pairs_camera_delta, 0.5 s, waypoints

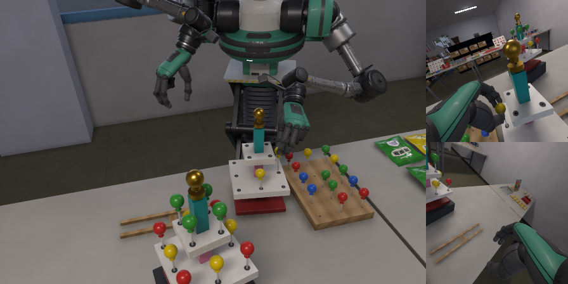R -101 -119 957, 10 86 49, -84 34 -42, 45, tips 15 17 125, 23 77 125, 7 77 125, -10 41 66, -22 39 59. L 194 18 976, -27 92 28, -13 -32 94, 18, tips 15 -31 124, 24 -65 125, 7 -63 125, -10 -42 56, -22 -42 51. Base. Camera 754, -6 -83 -56

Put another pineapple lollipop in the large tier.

R: position x=+0 y=+0 z=+0 grip=-1 thumb thumb_x=+0 thumb_y=+0 thumb_z=+0 index index_x=+0 index_y=+0 index_z=+0 middle middle_x=+0 middle_y=+0 middle_z=+0 ring ring_x=+0 ring_y=+0 ring_z=+0 little little_x=+0 little_y=+0 little_z=+0 | L: position x=+1 y=+5 z=-1 rotation rx=+0.0 ry=+0.1 rz=+0.0 grip=-14 thumb thumb_x=+1 thumb_y=-12 thumb_z=-3 index index_x=-1 index_y=+7 index_z=-2 middle middle_x=+0 middle_y=+7 middle_z=-3 ring ring_x=+0 ring_y=+0 ring_z=+0 little little_x=+0 little_y=+0 little_z=+0 | base forward=+0 left=+0 turn_left=+0.0
